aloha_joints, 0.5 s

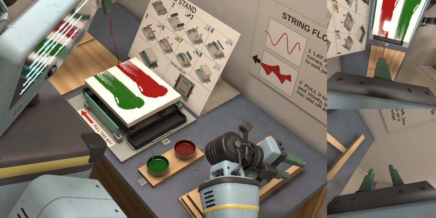R joints 72 40 -46 113 3 -95 -23, 619 -313 156, 76 -41 -50, 44 -24 87, 42. L joints 143 55 -102 79 103 -102 -67, 547 416 284, 0 0 -100, -100 0 0, 0. Torso joints 401. Base. Camera -26 -648 995, 43 58 -69, 80 -60 -1
[2.501, 0.958, -1.787, 1.373, 1.790, -1.780, -1.162, 0.00, 1.265, 0.691, -0.796, 1.972, 0.047, -1.663, -0.396, 0.38, 0.401, 0.000, 0.000, 0.000]

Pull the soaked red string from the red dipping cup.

[2.624, 0.805, -1.749, 1.278, 1.883, -1.916, -1.172, 0.00, 1.269, 0.691, -0.794, 1.974, 0.049, -1.666, -0.398, 0.38, 0.400, 0.000, 0.000, 0.000]
